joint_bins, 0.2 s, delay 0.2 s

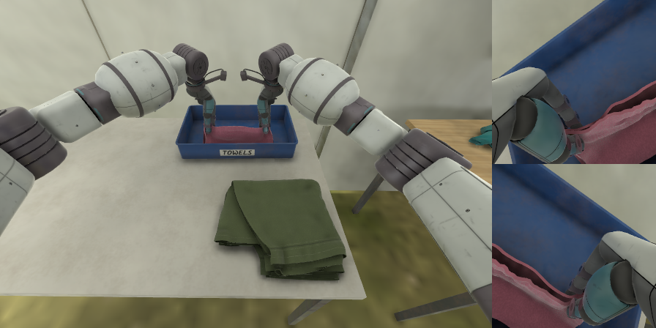R joints 100 21 -61 70 56 -93 40, 877 -70 81, -41 0 -91, 91 0 -41, 0, tips 16 47 154, 28 65 156, 5 66 155. L joints 108 30 -76 72 69 -84 40, 877 145 80, -42 0 -91, -91 0 42, 0, tips 21 -46 153, 30 -67 154, 7 -65 153. Torso joints 392. Base. Head 0 46. Camera 231 0 544, 70 0 -72, 0 -100 0

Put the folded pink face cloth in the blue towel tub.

132 117 128 99 131 129 114 0 128 128 128 128 128 128 128 128 128 129 115 128 100 132 125 113 0 128 128 128 128 128 128 128 128 128 128 128 128 128 128 128
